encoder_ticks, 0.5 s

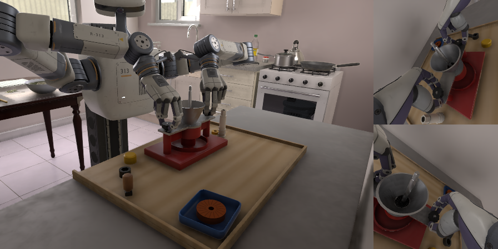R joints 128 45 -110 128 80 -72 82, 470 -124 959, -1 2 -100, 100 5 -1, 26, tips 15 26 124, 25 67 126, 6 69 125, -10 43 56, -22 42 51. L joints 105 44 -85 125 79 -72 52, 456 65 960, 1 0 -100, -83 56 0, 27, tips 14 -24 125, 24 -66 126, 5 -67 125, -10 -43 56, -22 -42 51. Torso joints 544. Base. Camera 1004 -589 1210, -66 67 -34, 70 71 3
3506,2560,795,3500,2954,1231,2984,26,15,26,124,25,67,126,6,69,125,-10,43,56,-22,42,51,3248,2548,1078,3476,2950,1228,2640,27,14,-24,125,24,-66,126,5,-67,125,-10,-43,56,-22,-42,51,544,0,0,2048

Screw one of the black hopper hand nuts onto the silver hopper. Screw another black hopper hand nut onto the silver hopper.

3435,2705,826,3487,3012,1449,2667,36,15,21,124,24,74,126,7,72,125,-10,41,64,-21,40,57,3219,2586,1091,3523,2862,1231,2888,36,15,-21,124,24,-73,126,6,-72,125,-10,-41,64,-21,-40,58,545,0,0,2048
